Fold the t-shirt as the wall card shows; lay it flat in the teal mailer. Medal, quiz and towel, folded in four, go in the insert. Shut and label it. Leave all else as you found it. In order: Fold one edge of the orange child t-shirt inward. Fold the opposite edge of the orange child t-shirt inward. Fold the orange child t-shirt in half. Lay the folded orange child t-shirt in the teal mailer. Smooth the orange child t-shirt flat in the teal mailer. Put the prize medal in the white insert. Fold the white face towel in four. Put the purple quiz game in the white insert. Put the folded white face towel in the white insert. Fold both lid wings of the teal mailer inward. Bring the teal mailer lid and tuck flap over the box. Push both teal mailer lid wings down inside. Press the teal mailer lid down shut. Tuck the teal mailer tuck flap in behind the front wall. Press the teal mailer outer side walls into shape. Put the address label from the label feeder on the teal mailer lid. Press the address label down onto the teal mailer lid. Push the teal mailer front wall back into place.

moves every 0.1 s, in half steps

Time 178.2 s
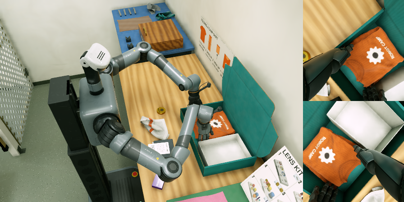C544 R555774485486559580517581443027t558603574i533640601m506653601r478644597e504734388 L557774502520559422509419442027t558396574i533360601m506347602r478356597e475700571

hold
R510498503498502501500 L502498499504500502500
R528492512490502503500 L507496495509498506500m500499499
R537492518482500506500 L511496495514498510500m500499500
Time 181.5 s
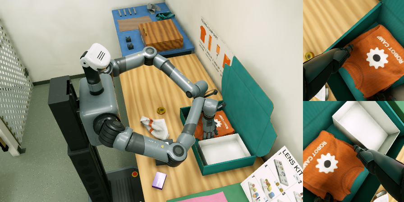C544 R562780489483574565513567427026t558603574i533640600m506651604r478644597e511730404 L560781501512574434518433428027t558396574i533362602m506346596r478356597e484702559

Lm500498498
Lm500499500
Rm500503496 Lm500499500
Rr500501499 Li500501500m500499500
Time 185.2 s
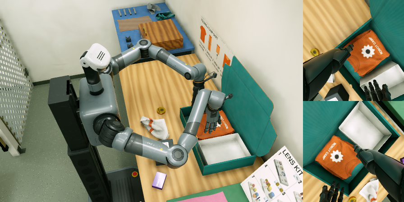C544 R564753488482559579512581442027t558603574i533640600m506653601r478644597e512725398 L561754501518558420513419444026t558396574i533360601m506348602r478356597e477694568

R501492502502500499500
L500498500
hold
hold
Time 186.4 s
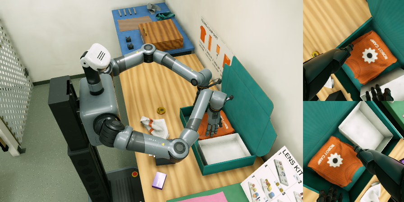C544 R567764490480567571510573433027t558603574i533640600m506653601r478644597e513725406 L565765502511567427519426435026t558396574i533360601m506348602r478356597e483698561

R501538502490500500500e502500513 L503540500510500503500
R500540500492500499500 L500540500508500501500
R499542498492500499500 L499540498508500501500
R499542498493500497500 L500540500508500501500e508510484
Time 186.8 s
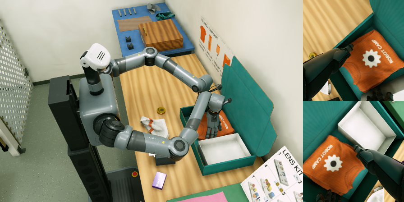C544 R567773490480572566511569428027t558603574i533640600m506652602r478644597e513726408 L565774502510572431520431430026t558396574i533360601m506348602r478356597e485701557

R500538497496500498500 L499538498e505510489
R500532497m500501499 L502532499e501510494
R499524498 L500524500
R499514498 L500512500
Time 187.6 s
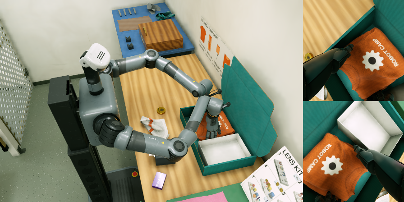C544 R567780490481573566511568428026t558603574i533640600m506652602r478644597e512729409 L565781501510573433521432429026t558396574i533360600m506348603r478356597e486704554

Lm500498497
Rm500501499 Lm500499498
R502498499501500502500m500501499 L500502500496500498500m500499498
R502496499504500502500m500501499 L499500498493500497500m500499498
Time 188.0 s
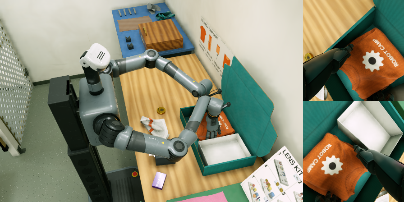C544 R567780490480572566511569428027t558603574i533640600m506654601r478644597e512729409 L565781502510573432520432430026t558396574i533360600m506349604r478356597e486704554

R501494502508500501500 L500498497489500498500m500499497
R501494502511500502500 L500496497486500498500m500499497
R501492502512500504500m500499501 L502496496483500497500m500499496
R501492502512500504500 L501496494482500496500m500498495
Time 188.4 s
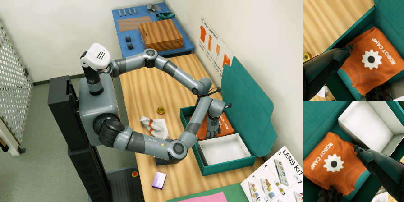C544 R567778491479566572509575434027t558603574i533640600m506654601r478644597e512730407 L565779501511567427519426435027t558396574i533360600m506346600r478356597e485704557

R501492502512500504500m500499501 L501496494482498496500m500498494
R500492503514502502500 L501494494482498496500i500501500
R501492504514502502500 L501494494482500496500i500497496m500499497
R501492504515500504500 L501494494482500496500m500500499
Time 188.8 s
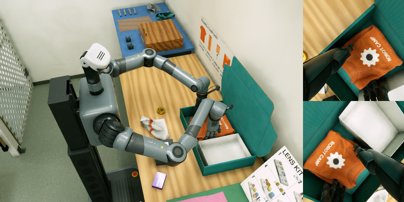C544 R567776492478558578507581442027t558603574i533640600m506653601r478644597e511731405 L566777500514558420518419444028t558396574i533361601m506343593r478356597e483706561

R501492502515500504500 L501494492482498498500m500502503
R500494503514502502500 L501494492483498497500m500503506
R500494503511502502500 L501496494485500496500i500501500m500504507
R500496503510500503500 L501498494486500498500i500497496m500504507
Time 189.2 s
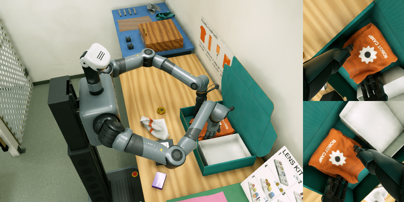C544 R567774492478550584505586450027t558603574i533640600m506653601r478644597e510733403 L566775499515551415517414451028t558396574i533362602m506344595r478356597e481707563

R501496504507500503500 L501500494489500498500m500505507
R501500502504500502500 L501502494492500499500m500505508
R500502500503500500500 Lm500506508
Lm500506507
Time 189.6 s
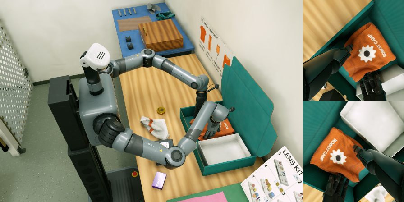C544 R567774493477547585504588452027t558603574i533640600m506653601r478644597e509733402 L566775499515548414516413454026t558396574i533360600m506348603r478356597e481708563

Li500501500
hold
R501500502 Li500497496m500501501
Rm500499501 L499502498m500500501
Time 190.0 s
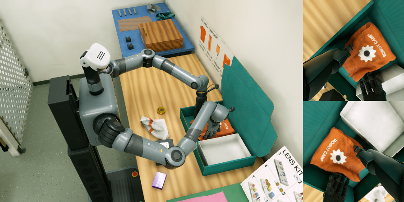C544 R567774493477547585504588452027t558603574i533640600m506653601r478644597e509733402 L566775499515548414516413454024t558396574i533362603m506350605r478356597e481708563

Lm500499500
Lm500499499
Lm500498498
R500500500 Lm500497496
R500498500 L499500498
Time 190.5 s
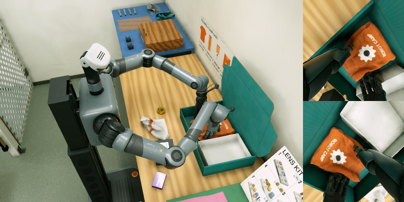C544 R567774493477547585504588452027t558603574i533640600m506653602r478644597e509733402 L566775499515548413516412455025t558396574i533360601m506350605r478356597e481708563

R502492499 L499494498494498499500m500496494
R503484498500502500500 L498486501
R503474493494500499500 L496474508503500500500m500496494
R502462489490500497500 L495462513508500501500
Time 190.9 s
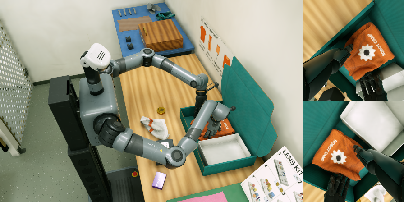C544 R568771492478549584504587451027t558603574i533640600m506653602r478644597e510732402 L566772499516547413516412455026t558396574i533360600m506349604r478356597e480707565

R502454486490500497500 L497456517508500501500m500497497
R501452484 L496452515506502501500e497468507
R504448488 L498448514m500498497
R504450488e507474493 L496448512
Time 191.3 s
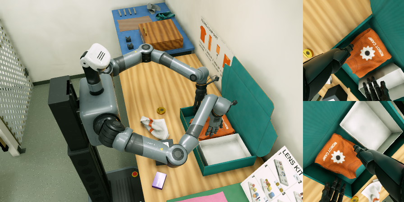C544 R568760489478553582505585447027t558603574i533640600m506652602r478644597e511727400 L565762503515551415517414451027t558396574i533360600m506346601r478356597e479700567

R504454485 L496454512m500501501
R504462482 L498462514m500501501
R509470474 L498470521497500500500
R513472466503500500500 L499472526
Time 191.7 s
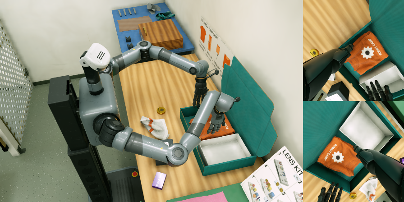C544 R570752484478553582505585447027t558603574i533640600m506652602r478644597e512723398 L564753506515550415517414452026t558396574i533360600m506347601r478356597e477697569

R515474460506500501500 L501476529494500499500
R516478454507500503500 L500480532494500499500
R516486454507500503500 L500488532494500499500
R515492460506500501500 L502492528494500499500
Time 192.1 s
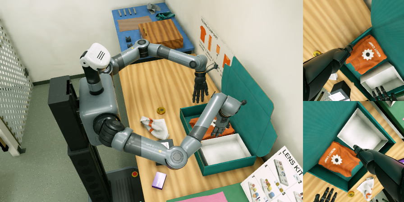C544 R573747476478549584504587451027t558603574i533640600m506652602r478644597e511721393 L564749512516548413516412455026t558396574i533360600m506347601r478356597e474696572

R511496470 L501496519
R507498483503500500500 L501496512497500500500
R504498492 L499498506
hold
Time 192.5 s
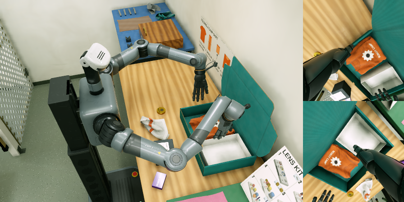C544 R575746471478547586504588453027t558603574i533640600m506652602r478644597e510721391 L565748516516545412516411457026t558396574i533360600m506347601r478356597e473697573

hold
hold
R501506502502500499500 L500500500
R504512502503500498500
R508520501505500497500
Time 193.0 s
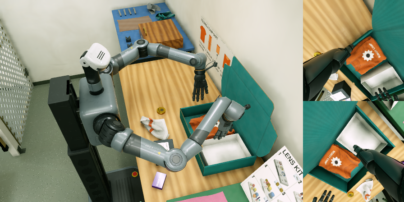C544 R576747471478546586505589454027t558603574i533640600m506652602r478644597e510722391 L564748516516545412516411457026t558396574i533360600m506347601r478356597e473697573

R513528501507500495500
R513534501509500496500
R511538502509500496500
R508540501509500496500
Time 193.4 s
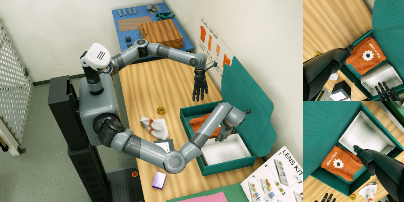C544 R578754471479541589507591460027t558603574i533640600m506652602r478644597e509726391 L565748516516545412516411457026t558396574i533360600m506347601r478356597e473697573

R505538504509500499500
R500540507507502500500
R498540511506502501500
R494534516
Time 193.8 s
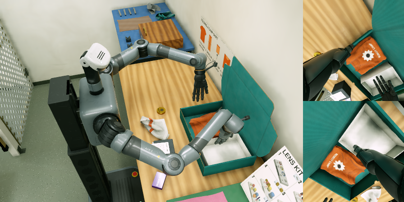C544 R579763473480536591508593465027t558603574i533640600m506652602r478644597e507731392 L565748516516545412516411457026t558396574i533360600m506347601r478356597e473697573

R495522523503500500500
R494510529
R494504529
R493500522
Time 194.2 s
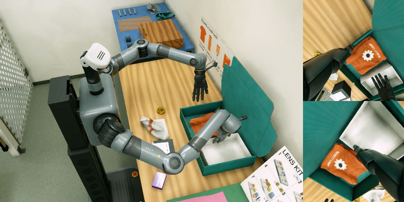C544 R578766479479534592507594466027t558603574i533640600m506652602r478644597e507733395 L565748516516545412516411457026t558396574i533360600m506347601r478356597e473697573

R496500512
R497500507
hold
hold
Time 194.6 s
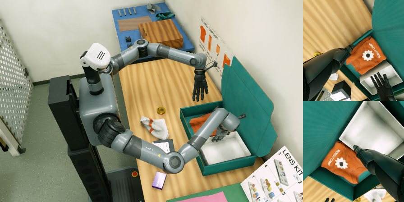C544 R577766481480535592507594466027t558603574i533640600m506652602r478644597e508733396 L565748516516545412516411457026t558396574i533360600m506347601r478356597e473697573

hold
R502490499e505490497 L499500496
R500480497496500501500 L499500491
R499470496494500502500 L496500483502500499500
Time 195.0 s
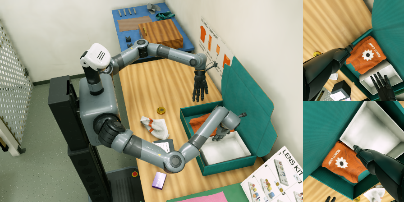C544 R577763480479536591507593464027t558603574i533640600m506652602r478644597e508731395 L564748514516545412516411457026t558396574i533360600m506347601r478356597e473697573

R498466497492500503500 L494502477503500500500
R498466501490500503500 L494504470503500500500
R493476507487500502500 L495506465503500500500
R482484520484498502500 L494512460504500499500
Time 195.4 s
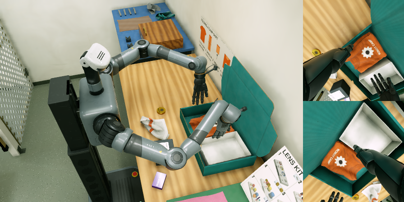C544 R576758481479544588505590457027t558603574i533640600m506652602r478644597e510727396 L563749508516547413516412455026t558396574i533360600m506347601r478356597e474697572

R472488532484498502500 L494518457506500501500e513494484
R467490540486500500500 L494522457
R469494539487500499500 L494524460503500500500
R473502541489498498500 L495526462504500502500
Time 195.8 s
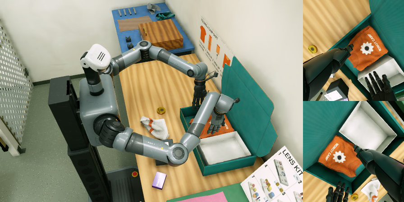C544 R569756489478553582506585447027t558603574i533640600m506652602r478644597e512726401 L562754498516550415516414452026t558396574i533360600m506347601r478356597e477697568

R476516539489498498500 L495530465504500502500
R481526536492498499500e502500523 L497532468503500500500
R485536530493500497500e501502519 L498536472504500499500
R489540520494500499500 L497540482
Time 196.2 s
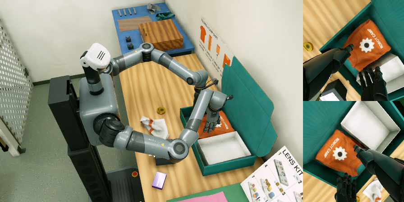C544 R566762496479558579507581442027t558603574i533640600m506652602r478644597e513726406 L562761492515552416517415450026t558396574i533360600m506347601r478356597e480699565

R494542509 L497544492
R498544501 L499546498
R499544498 L500546500
R499532496499500498500 L499534506501500502500
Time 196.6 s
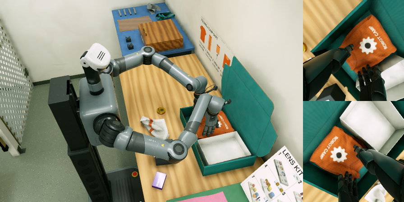C544 R565772497478559578507581441027t558603574i533640600m506652602r478644597e512729407 L561772491515553416517415450026t558396574i533360600m506347601r478356597e481703563

R501518492497500500500 L496520512504500502500
R503508490496500498500 L496508515506500501500
R501502492496500498500m500501499 L496502515
R501500494497500500500m500501499 L499500508503500500500
